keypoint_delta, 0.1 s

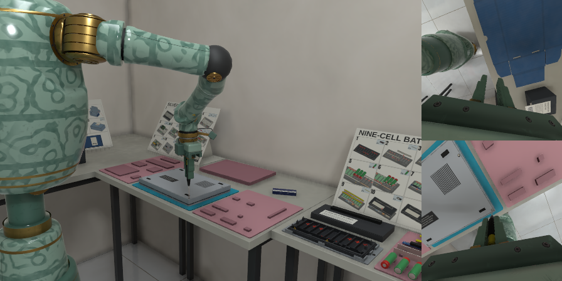R -70 388 1167, 2 100 2, 46 1 -89, 12. L -761 307 1356, 0 100 1, -25 -1 97, 22. Base. Camera 506, 0 22 97, 100 -1 0

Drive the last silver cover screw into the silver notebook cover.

R500502500516501489484501505 L501500500 B500500500
